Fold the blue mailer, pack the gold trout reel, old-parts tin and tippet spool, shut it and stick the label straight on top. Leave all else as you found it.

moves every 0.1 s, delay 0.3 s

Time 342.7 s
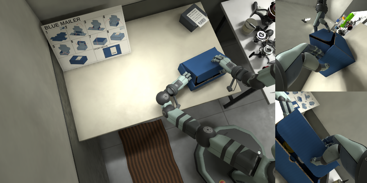C573 R600784371476591533446459573054t513506605i518573605m503573605r489569602e656691342 L563798356542579544441561447031t512482604i517439605m503438605r489438602e569753277

R501509498503500502500r500499500e496517503
R500505500501500501500 Li500509498m500518497
hold
hold
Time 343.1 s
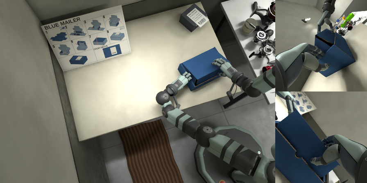C573 R601788369470585542449448569055t513506605i517574605m503574605r489570602e653702344 L562798357542579544441561447031t512482604i518439605m504438605r489438602e569753277

L500511498m500518496
L494500495
L484484491m500507498
R501500500499500499500 L476469488m500489502
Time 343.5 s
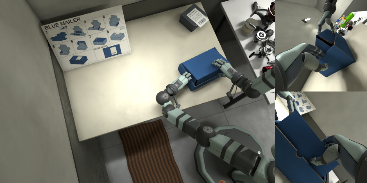C573 R601788369469585543450447569055t513507605i517574605m503574605r489570602e653704344 L562798357542579544441561447030t512482604i518440605m504438605r489438602e569753277

R503497496495500496500 L484473489i500496501m500486503
R504496495490500493500t500507500i500495500m500498500 Li500492502m500489502
R504498495487500491500i500493500m500497500
R503501496487500491500t500505500m500496500r500499500
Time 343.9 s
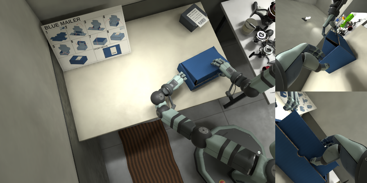C573 R600789370471586541449449569054t513507605i517573605m503573605r489570602e653703344 L554791353542582540441558444022t512482604i518448603m504447604r489438602e564748274

R503505495487500491500t500505499 Li500498500
R502508496488500491500t500505499i500494500m500496500r500499500
R502511496490500492500
R503512497492500494500t500501500m500496500
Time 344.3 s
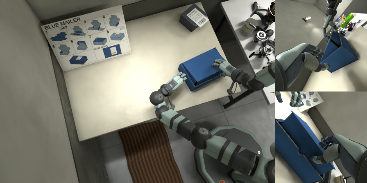C573 R602788368482595525444469577045t513513605i517570605m503571605r489569602e658695346 L554790353542582540440558444030t512482604i518440605m504439605r489438602e563746273

R503509498495500497500t500495501i500501500m500501500r500503500
Ri500501500m500499500r500500499
Rt500492500i500504500m500503500r500503500
Ri500505500
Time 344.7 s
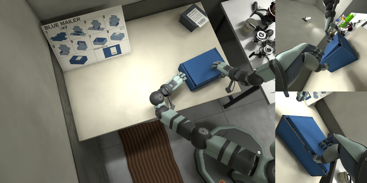C573 R602793366492599512441486580038t513516604i517567605m503568605r489568602e661694348 L554790353542582540440558444031t512482604i518439605m504439605r489438602e563746273

Ri500503500m500503500
hold
L502498498
R502499500 L501497497502500500500
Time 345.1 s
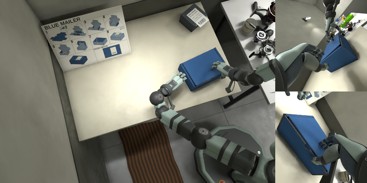C573 R602793365492599511441487580050t513508604i518571605m503571605r489571602e661695349 L554790353542582540440558444031t512482604i518439605m504439605r489438602e563746273

R503499500 L500496496504499500500
R502499500500500501500
R501499500m500499500 L502498498501500500500
hold
hold
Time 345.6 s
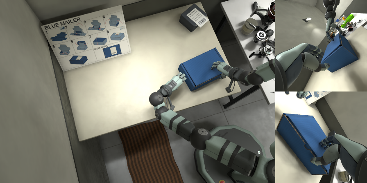C573 R603793366492599511441487580051t513508604i518572605m503572605r489571602e661695349 L553789352542581542441559445031t512482604i518439605m504439605r489438602e563747272

hold
hold
R503499499 L504498498
R504499498 L505498498
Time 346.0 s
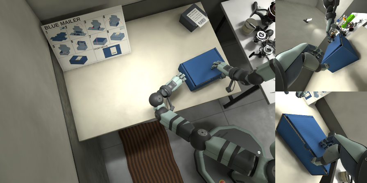C573 R603793366491599511441486580051t513508604i518572605m503571605r489571602e661695349 L553789352542580543441560446031t512482604i518439605m504439605r489438602e563747272

hold
hold
hold
R501501500
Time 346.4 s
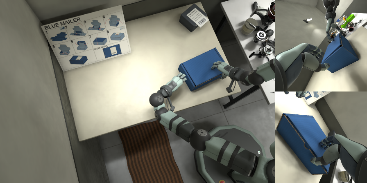C573 R603793365492599511441486580051t513508604i518572605m503571605r489571602e662694349 L554789352542580543441560446031t512482604i518439605m504439605r489438602e562746271

R501504500
R501506499
R502507499
R502506499
hold
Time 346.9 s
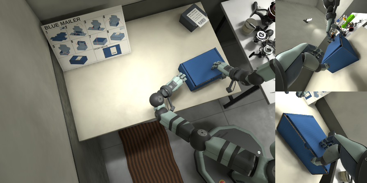C573 R603794366491599511441486580051t513508604i518572605m503571605r489571602e661695349 L554789352542580543441560446031t512482604i518439605m504439605r489438602e562746271

R501503500
R501504500
R502505499m500500501
hold
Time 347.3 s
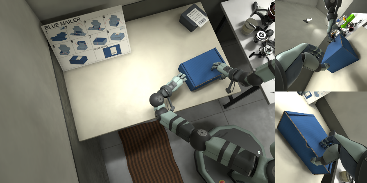C573 R603796366491599511441486580051t513508604i518572605m503571605r489571602e661696349 L554789352542580543441560446031t512482604i518439605m504439605r489438602e562746271

Ri500499500
hold
hold
Lt500501500i500499500
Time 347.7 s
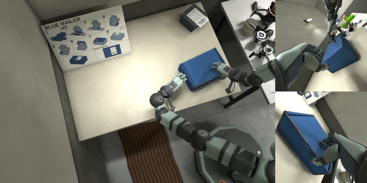C573 R603796366491599512442485580051t513508604i517571605m503571605r489571602e660697349 L554789351542580543441560446031t512482604i518439605m504439605r489438602e562746272

Lt500507501i500492502m500495501r500505498
Rm500501502 Lt500517501i501483501m500486501r501518489
Lt501524500i502477499m501478501r502527472
Ri501499500m501501502 Lt501521498m502477499r502520463
Li501489498r501509470
Lr501501482
Ri500501500
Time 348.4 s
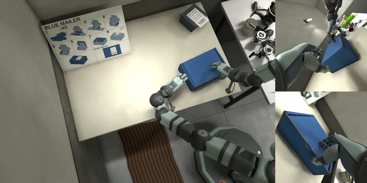C573 R603796366491599512442484580051t513508604i517571605m503571605r489571602e660697349 L554789351542580543441560446061t512497606i519422607m504425607r490457589e562746272

Lr500500496
R501499499 L499492501500497500500t500498501i500504501m500503500
R501488499 L494479503501490500500t500494501i500507500m500507500
R501476500m500501501 L491468503502486499500t500491501i500509500m500510500e482464488
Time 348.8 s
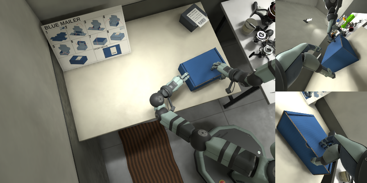C573 R603796366491599513442484580050t513508604i518571605m504571605r489571602e660697349 L554789351542580543441560446081t513510603i520412605m505411605r492466557e562746272

R502469500m499500499 L492463502503485498500t500489501i500508499m500511500e481448487
R502471499m499499499 L491463501502483498500i500508499m500511500
R502482499 L489463501502482499500t500495499i500509500m500511500
L488463503502482499500t500496498i500510500m500511500
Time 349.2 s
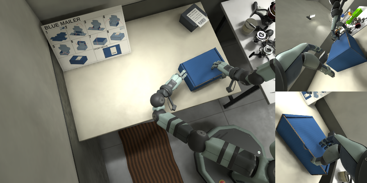C573 R603791366492599511441486580051t513508604i518571605m504572607r489571602e662693349 L551782353537579548448561440074t513505604i520421606m505417605r492466556e558738269

L488463504502482498500t500493499i500505500m500507500
L487463504502482499500t500491500i500505500m500505500
L488462504502482500500t500499500i500501500m500501500
L489462504502482500500t500495500i500504500m500504500r500500499
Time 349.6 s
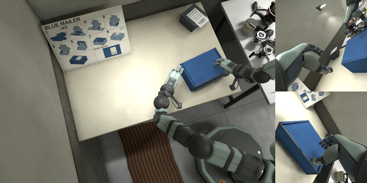C573 R603783365491599511441486580051t513508604i518571605m503571606r489571602e665687348 L545766355525577559467564431051t513496605i520432605m505431605r492466556e554713263

R502499500 L489462504502483500500t500499500i500501500m500502500r500501500
L489462504502483500500t500496500i500502500r500500501
L489462505502482500500m500501500r500500501
L489463505502482500500t500490499i500505499m500505499r500499498
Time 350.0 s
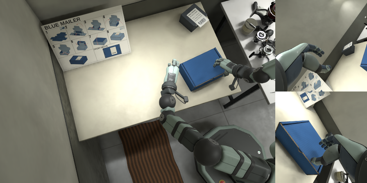C573 R603783365492599511441486580051t513508604i518571605m503571606r489571602e665687348 L538750357509575566487566426041t513490605i520436605m505436605r492466555e556696257

L489462505502482500500t500499500i501500500m500501500r500500499
L490465504502484500500t500499500i500499500m500499500
L495479502502491500500r500500501
L499493500501497500500
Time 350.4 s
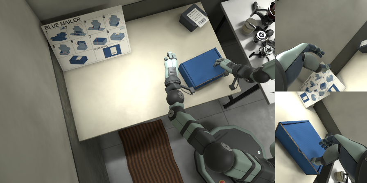C573 R603783366492599511441486580051t513508604i518571605m503571606r489571602e665687348 L532734359491573568507569428033t513484604i520439605m505439605r492466555e561684253

hold
hold
L502499500
hold
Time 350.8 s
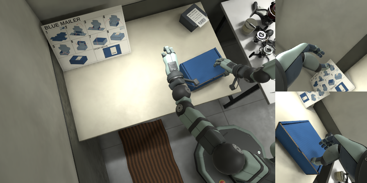C573 R603783366491599511441486580051t513508604i518571605m503571606r489571602e665687348 L528725360481571568518570431033t513483604i520438605m505438605r492466555e564678252

hold
R502499500
hold
hold
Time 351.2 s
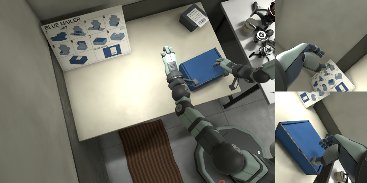C573 R603783366492599511441486580051t513508604i518571605m503571606r489571602e665687348 L528725360481571568518570431033t513483604i520438605m505438605r492466555e564678252

B500500499
B501501492
B504501480
B507502466
B509503454
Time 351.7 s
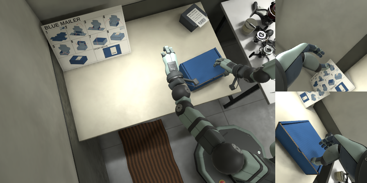C573 R603783366492599511442486580051t513508604i518571605m503571606r489571602e665687348 L528725361481571568517570431033t513483604i520438605m505438605r492466555e564678252

B510504443
B512504434
B514504428
B514504426
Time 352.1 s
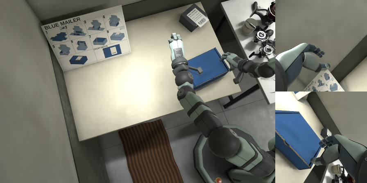C573 R614783375493599512451486586051t513508604i518571605m503571606r489571602e672687350 L539725379489571569510570429033t513483604i520438605m505438605r492466555e562678264

B514504426
B514504427
B513504431
B511504439
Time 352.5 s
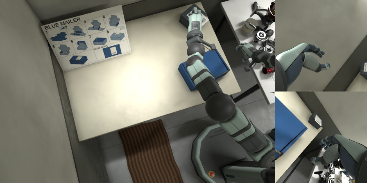C573 R637783390495599513470486595051t513508604i518571605m503571606r489571602e687687353 L564725409504571570494570429033t513483604i520438605m505438605r492466555e562678291

B509503449
B507503460
B505502473
B503501486
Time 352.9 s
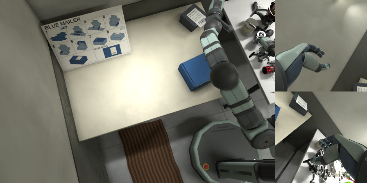C573 R660783398498599514490486598051t513508604i518571605m503571606r489571602e703687352 L592725432518571568480570432033t513483604i520438605m505438605r492466555e568678317

hold
hold
L502516499501493500500 B500500500
L503534499502485500500
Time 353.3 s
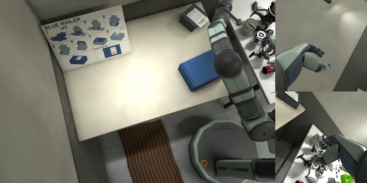C573 R668783400499599514496486599051t513508604i518571605m503571606r489571602e709687351 L603725438523571567476570433033t513483604i520438605m505438605r492466555e572678328

L504543500502482500500
L503542500502482500500
L502541500502482500500
L502541499503482500500
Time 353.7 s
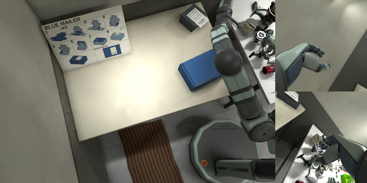C573 R668783400499599514496486599051t513508604i518571605m503571606r489571602e709687351 L603734438513570570485571432033t513483604i520438605m505438605r492466555e574679331

L502541499503482500500
L503541500502482500500
L503540500502482500500
L502541500502482501500
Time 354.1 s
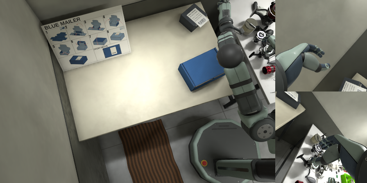C573 R668783400499599514496486599051t513508604i518571605m503571606r489571602e709687351 L603753439494568574504574433033t513483604i520438605m505438605r492466555e579687340

L501541500502482501500
L502541500502482501500
L502541500502482502500
L503541500502482502500
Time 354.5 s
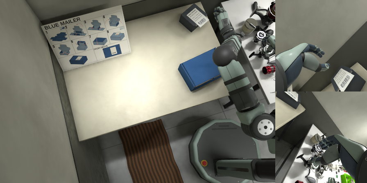C573 R668783400499599514496486599051t513508604i518571605m503571606r489571602e709687351 L604771439475565571521576438033t513483604i520438605m505438605r492466555e582706349

L503541501503482501500
L502539500503484501500
L502523499501490501500
L501507498
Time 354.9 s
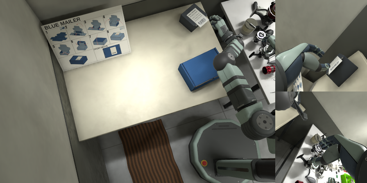C573 R668783400499599514496486599051t513508604i518571605m503571606r489571602e709687351 L603789440455563564535578448033t513483604i520438605m505438605r492466555e590731353

hold
hold
hold
hold
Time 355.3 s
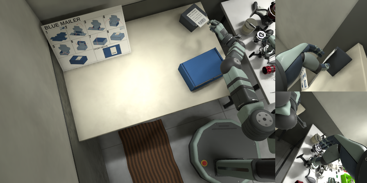C573 R669783400499599514496486599051t513508604i518571605m503571606r489571602e709687351 L604797440447561558541579454033t513483604i520438605m505438605r492466555e602744352

L501498500
L500498501
hold
hold
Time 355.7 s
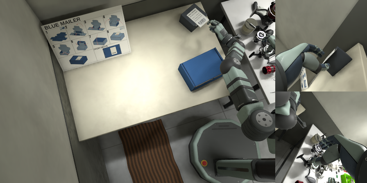C573 R668783400499599514496486599051t513508604i518571605m503571606r489571602e709687351 L603797440447562559541579454033t513483604i520438605m505438605r492466555e602744352

hold
L496500502
L492502507
L491503508
L491502508501500499500
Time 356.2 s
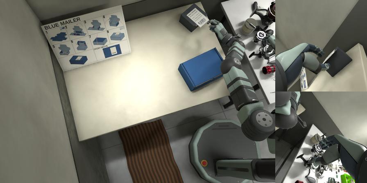C573 R668783400499599514496486599051t513508604i518571605m503571606r489571602e709687351 L603797440447562559541579454033t513483604i520438605m505438605r492466555e602744352

L492500507
L493499506500500500500
L493498506
L493498506
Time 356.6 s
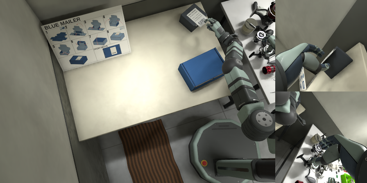C573 R668783400499599514496486599051t513508604i518571605m503571606r489571602e709687351 L600799444448562559541579454033t513483604i520438605m505438605r492466555e605746352

hold
L499499499
hold
hold
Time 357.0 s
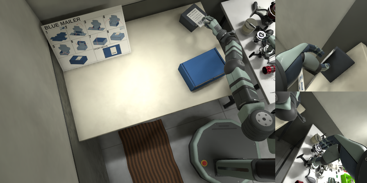C573 R668783400499599514496486599051t513508604i518571605m503571606r489571602e709687351 L596799448448562559541579454033t513483604i520438605m505438605r492466555e608747352

L500498498
hold
Lt500496500i500503500m500503500
Lt500495500i500504500m500505500
Lt500495500i500504500m500505500
Lt499496500i500504500m500505500
Lt499496500i500504500m500505500
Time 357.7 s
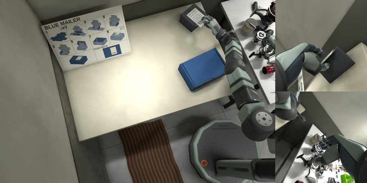C573 R668783400499599514496486599051t513508604i518571605m503571606r489571602e709687351 L596799448448562559541579454029t513482604i520439605m505439605r492466555e608748352

Lt500496500i500504500m500505500
Lt500496500i500504500m500505500
Lt500496500i500504500m500505500
Lt500496500i500504500m500505500
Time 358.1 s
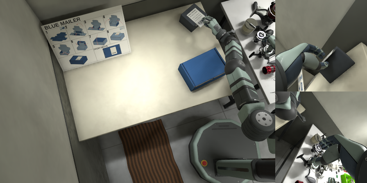C573 R668783400499599514496486599051t513508604i518571605m503571606r489571602e709687351 L596799448448562559541579454018t512476604i520444605m505446605r492466555e608748352

Lt500496500i500505500m500505500
Lt500495500i500505500m500505500
Lt500495500i500505500m500505500
Lt500495500i500505500m500501500
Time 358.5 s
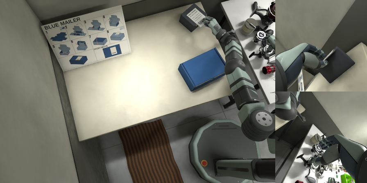C573 R668783400499599514496486599051t513508604i518571605m503571606r489571602e709687351 L596799448448562559541579454008t513471605i520449605m505452605r492466555e608748352

Lt500498500i500505500
Lt500493498i500502499m499505498
Lt501489496i499503498m499507497r500500498
Lt501488496
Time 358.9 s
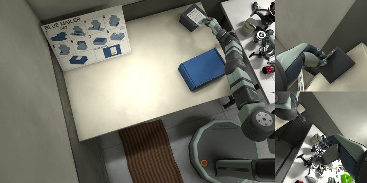C573 R668783400499599514496486599051t513508604i518571605m503571606r489571602e709687351 L596799448448562559541579454002t513469605i520454606m506454606r492466555e608747352

Li499504498m500507496r500500497
Lt501490496i499505498m500508496
Lt501489496m499509496r500500498
Li498506497m499510495r500500498
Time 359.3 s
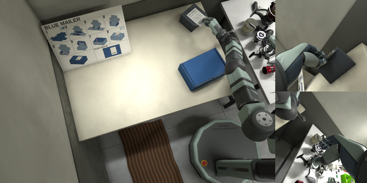C573 R669783400499599514496486599051t513508604i518571605m503571606r489571602e709687351 L596798448447561559541579455000t512466604i520455605m505454606r492466554e608747352

Lt501488495r500500498
hold
R510499500501497500500t500504500i499496500m500496500r500497500 L501499497t501487495i499506498m499510495r500500498
R527499502502491500500t500506500i499495500m500495500r500495500 L503496496
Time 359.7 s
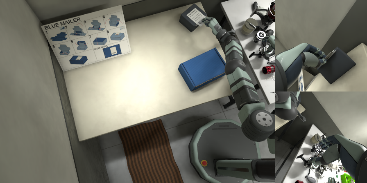C573 R668783400499599514496486599051t513508604i518571605m503571606r489571602e709687351 L596798448447561559541579455000t513466604i519456605m506454606r492466551e608747352

R541499502503486501500i500495500m500495500r500495500 L504493494
R546498501503485501500t500504500i500495500m500495500r500495500 L506491493t500488495r500499498
R546497500503485501500i500498500m500498499 L507488492500500500500
R544498501503485501500t500509499i500495499m500497499 L505487492
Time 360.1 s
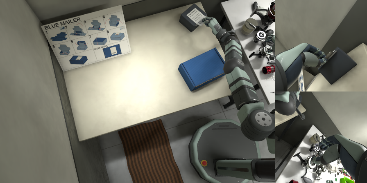C573 R675783401498599516488484598043t513512604i517567605m503567606r489568602e716686351 L596797448447561559541579454000t513465604i519455605m507455606r492466549e607746352

R543499502503485502500t500501500i500499500m500499500 L504486493
R543499503503485502500t500504500i500497500m500498500 L504484494
R533498502503488501500t500497500i500501500m500500501 L505481493
R515498500t500498500 L505480492
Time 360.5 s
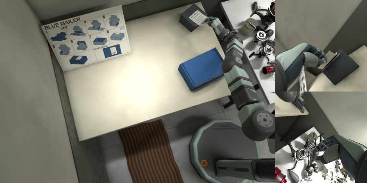C573 R695783402493598519467479592033t513518604i518563605m503563605r489564602e741685346 L599793445447561559541579454000t513465604i519456605m507457605r492465547e603742353

R502499499501498500500i500501500m500501500 L503476493
L501467494
L501459495
L502453496
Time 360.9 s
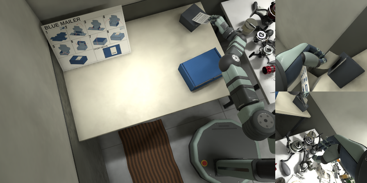C573 R706782403489597521455476586034t513516604i518563605m503563606r489564602e757688339 L601785443447561559541579454000t513465604i519456605m507457605r492465547e597737353

L502462497
L501481497
hold
L499500499
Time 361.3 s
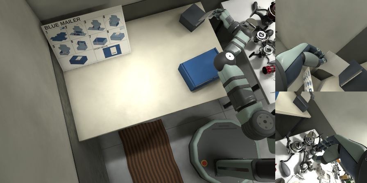C573 R706782403489597522455476586035t513516604i518563605m503564605r489564602e757689339 L602767441447561559541579455000t513465604i519456605m507457605r492465547e590730353

hold
hold
hold
R499499499 L499500498
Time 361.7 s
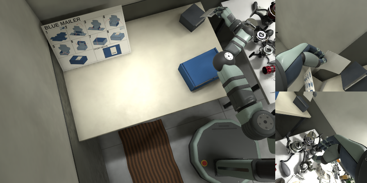C573 R706782403489597522455476586035t513516604i518563605m503564605r489564602e757689340 L602765441447561559541579454000t513465604i519456605m507457605r492465547e589729353

R498499499
L499500498
hold
hold
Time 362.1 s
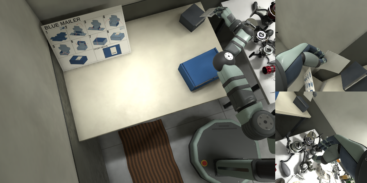C573 R706782403489597522455476586035t513516604i518563605m503564605r489564602e757688340 L602765441447561559541579455000t513465604i519456605m507457605r492465547e589729353

B500500501
B497501508
B492502521
B486502536
B481503550
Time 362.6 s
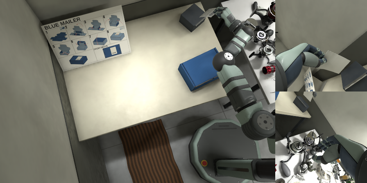C573 R705782403489597522455476586035t513516604i518563605m503564605r489564602e757688340 L601765441447561559541579455000t513465604i519456605m507457605r492465547e588729352

B476504560
B473504567
B472504571
B473504572
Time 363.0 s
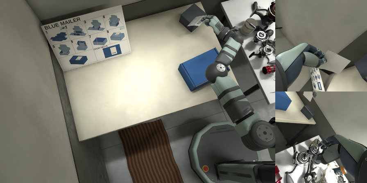C573 R688782401486597520445475580035t513516604i518563605m503564605r489564602e748688343 L580765425440561552546579460000t513465604i519456605m507457605r492465547e579729339

B474504568
B476504562
B480503552
B486503539
